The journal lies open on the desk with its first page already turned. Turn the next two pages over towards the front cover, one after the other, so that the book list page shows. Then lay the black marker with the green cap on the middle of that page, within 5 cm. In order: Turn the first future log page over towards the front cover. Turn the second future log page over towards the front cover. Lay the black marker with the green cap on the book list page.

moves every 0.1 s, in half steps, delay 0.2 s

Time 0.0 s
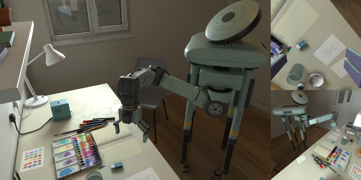C527 R492643414500600500593500464120e524606496

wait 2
R498500500500498502500
R496500501499496504500
R492500502500494508500e497510503
R488500503501490512500e495514505
R484500502499486515500e495514505
R482498502500484518500e496516509
R478496503501484520500e496520509
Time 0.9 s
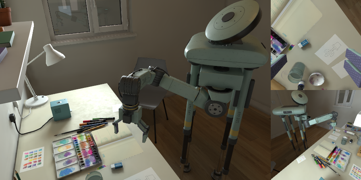C527 R490643415492600499595508471120e523608497

R476492502500480525500e496520509
R469486501499480529500e497522513
R467478501500478533500e495528514
R466472504500478537500e495530515
R464462506501478541500e496534517
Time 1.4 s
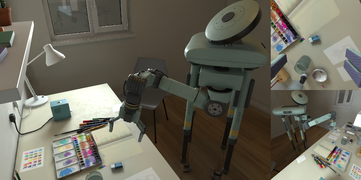C527 R484641415472596496595527486120e522614500

R465452508500478545500e496538517
R465442510501480549500e496542517
R467430516502484553500e498540519
R469418526501486555500e499546521
R474404537502490559500e501546522
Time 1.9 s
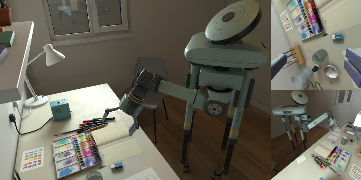C527 R475628417439578489578562504120e521624504

R481392550500496562500e503546520
R488378564501504564500e502550516
R496362587496514563500e501548514
R504352612492524561500e502540510
R509338644483536559500e501530504
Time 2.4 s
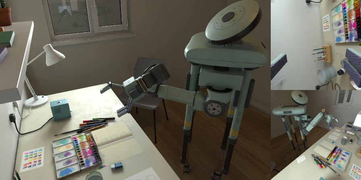C527 R470597433406532487531595506120e522636509

R511338678471548550500e497520495
R509342714456556539500e491504479
R506366735442560526500
R501406732433554514500e484478459
R501450705432544506500e476482434
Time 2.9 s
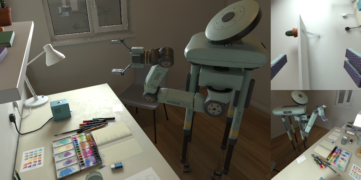C527 R472560475402496521492597479120e521638508

R495490672432534500500e475478422
R500512630438522498500e481478428
R500526580447508500500e483482418
R497536542453498503500e484488405
R495544514460490505500e488492388
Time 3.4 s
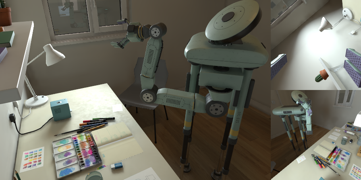C527 R473553519412515545478571433120e516633490

R493552497464486506500e494496386
R489564486466486504500e501500389
R483576479467486501500e507498391
R480588474469486497500e514500392
R476596469470486495500e519498399
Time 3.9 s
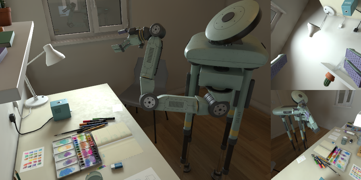C527 R471567522407525528485544411120e515632463

R479600464471486492500e525492404
R485596460471488490500e528486411
R492588459471490492500e533478420
R503572458470490495500e534470428
R515552459467492500500e538456436
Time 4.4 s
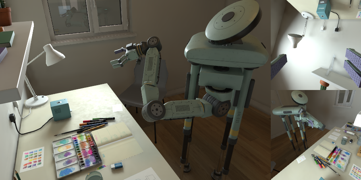C527 R466591514406534509498519402120e521630439

R524530470466496504500e538446450
R526512480468498505500e534444463
R524500490473498506500e527448477
R523496495477498507500e522456487
R522496497479500507500e520460489
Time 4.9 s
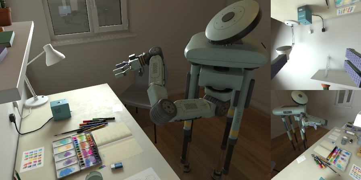C527 R471601506405531494503491400120e530617426

R518494498483500506500e519464492
R514494499487500505500e515472494
R510496500490500502500e511480495
R508498498492500502500e509486496
Re506492499
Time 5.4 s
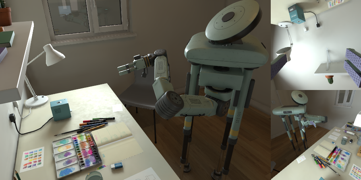C527 R476600505403524489505476403120e534609425

hold
R500500500
hold
hold
R501520496473502488490
R504542489447504477481
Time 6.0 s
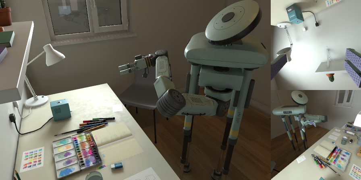C527 R477600505403523489505473404120e535608424

R505552485435506470500
R507552486435508468476
R505550486436510466500e515462511
R505552486438512465482e513464511
R507552486440514463500
